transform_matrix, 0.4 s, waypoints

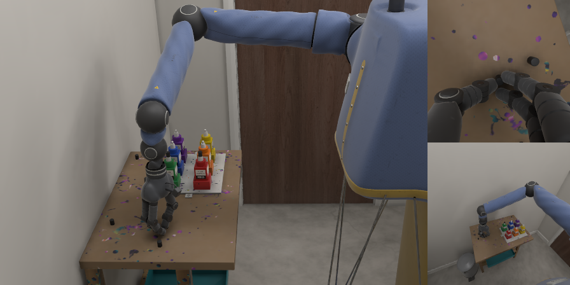R 718 101 25, 2 4 -100, 57 82 4, 0, tips 0 -13 176, 15 13 179, -15 5 176. Base. Camera 412 1325 946, 9 -88 -46, -100 -7 -6
matrix: -0.820 0.572 0.019 0.718 0.573 0.819 0.036 0.101 0.005 0.040 -0.999 0.025; gripper: 0.000; thumb: 0.000 -0.013 0.176; index: 0.015 0.013 0.179; middle: -0.015 0.005 0.176
base: 0.000 0.000 0.000

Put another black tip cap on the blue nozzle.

matrix: -0.820 0.572 0.019 0.719 0.573 0.819 0.035 0.086 0.005 0.039 -0.999 0.048; thumb: 0.000 -0.007 0.174; index: 0.015 0.004 0.176; middle: -0.015 0.004 0.175
